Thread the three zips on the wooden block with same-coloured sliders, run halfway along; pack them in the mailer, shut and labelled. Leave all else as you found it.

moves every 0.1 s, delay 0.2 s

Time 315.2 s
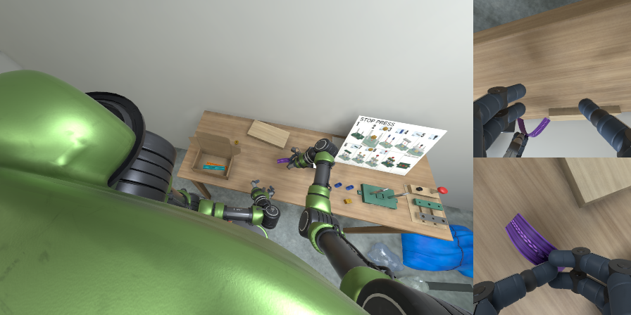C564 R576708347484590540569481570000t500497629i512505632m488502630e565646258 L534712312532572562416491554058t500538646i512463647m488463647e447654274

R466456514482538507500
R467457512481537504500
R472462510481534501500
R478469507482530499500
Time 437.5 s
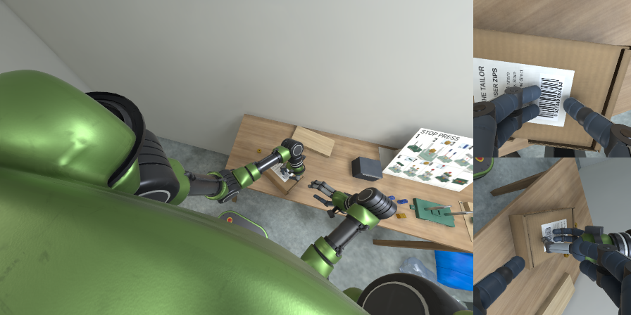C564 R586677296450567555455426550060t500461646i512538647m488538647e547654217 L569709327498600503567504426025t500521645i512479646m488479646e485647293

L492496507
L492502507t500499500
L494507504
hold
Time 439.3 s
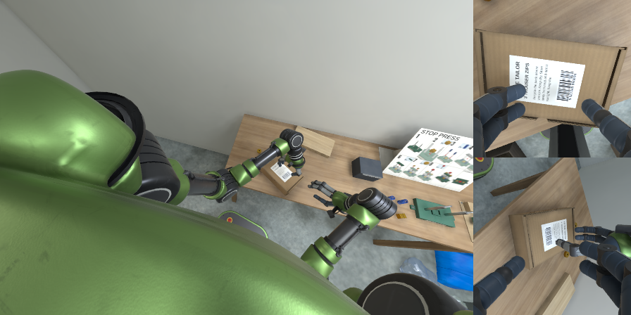C564 R586677296450567555455426550060t500461646i512538647m488538647e547654217 L564695332498600503567504426061t500541645i512463646m488463646e483647294

L480471521
L486483514
hold
hold
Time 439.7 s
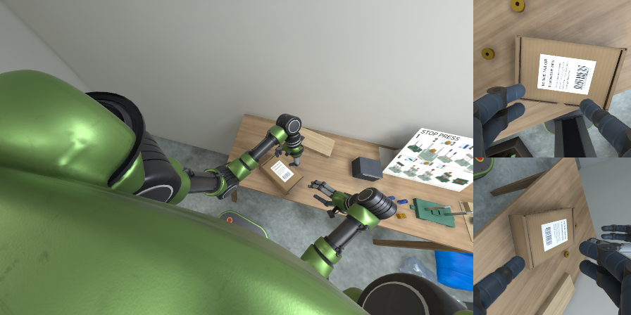C564 R586677296450567555455426550060t500461646i512538647m488538647e547654216 L558681339498600503567504426060t500540645i512463646m488463646e483647297

hold
hold
hold
hold
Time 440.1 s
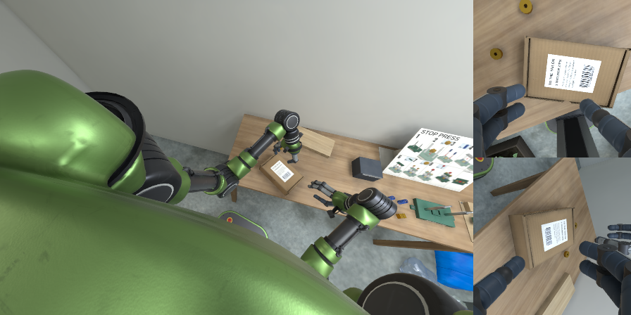C564 R586677296450567555455426550060t500461646i512538647m488538647e547654216 L556679341497600503567504426060t500540645i512463646m488463646e483647298

hold
hold
hold
hold
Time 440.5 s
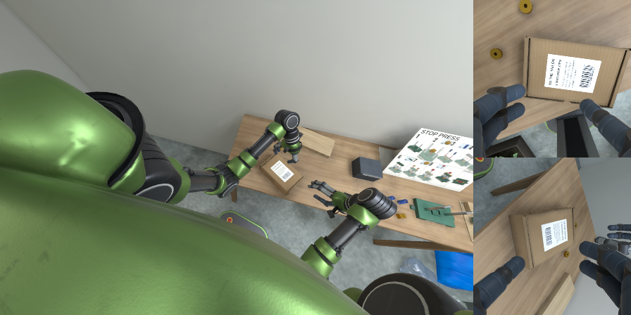C564 R586677295450567555455426550060t500461646i512538647m488538647e547654216 L556679340497600503567504426060t500540645i512463646m488463646e483647298

hold
hold
hold
hold
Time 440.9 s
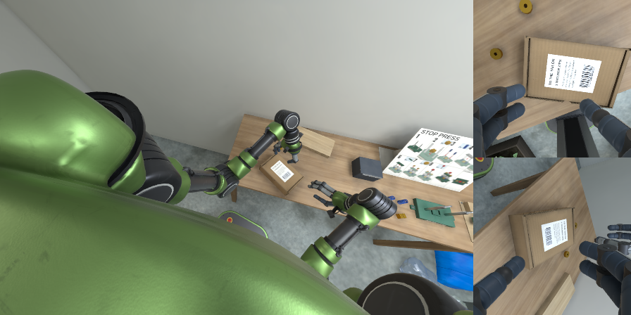C564 R586677295450567555455426550060t500461646i512538647m488538647e547654216 L556679340497600503567504426060t500540645i512463646m488463646e483647298

done
